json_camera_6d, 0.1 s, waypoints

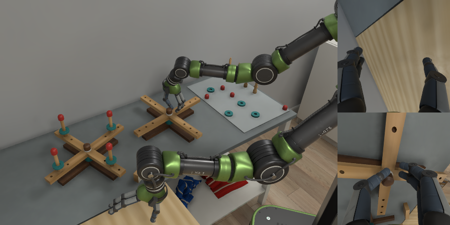R 28 -24 1542, 13 83 54, 84 20 -50, 18, tips 0 -16 145, 12 20 147, -12 18 147. L -112 322 1016, -53 70 48, 84 36 40, 126, tips 0 75 145, 12 -74 147, -12 -74 147. Base. Camera 1033, 1 -79 -62
{"right": {"position": [0.028, -0.024, 1.542], "rotation": [0.525, -0.519, 0.675, 0.841, 0.197, -0.503], "gripper": 0.018, "thumb": [0.000, -0.016, 0.145], "index": [0.012, 0.020, 0.147], "middle": [-0.012, 0.018, 0.147]}, "left": {"position": [-0.112, 0.322, 1.016], "rotation": [-0.107, -0.613, 0.783, 0.841, 0.364, 0.401], "gripper": 0.126, "thumb": [0.000, 0.075, 0.145], "index": [0.012, -0.074, 0.147], "middle": [-0.012, -0.074, 0.147]}, "base": [0.000, 0.000, 0.000]}

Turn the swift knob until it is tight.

{"right": {"position": [0.018, -0.019, 1.546], "rotation": [0.660, -0.464, 0.590, 0.742, 0.281, -0.609], "gripper": 0.015, "thumb": [0.000, -0.016, 0.146], "index": [0.012, 0.018, 0.146], "middle": [-0.012, 0.013, 0.146]}, "left": {"position": [-0.113, 0.323, 1.017], "rotation": [-0.098, -0.616, 0.781, 0.843, 0.365, 0.394], "gripper": 0.126, "thumb": [0.000, 0.075, 0.145], "index": [0.012, -0.074, 0.147], "middle": [-0.012, -0.074, 0.147]}, "base": [0.000, 0.000, 0.000]}
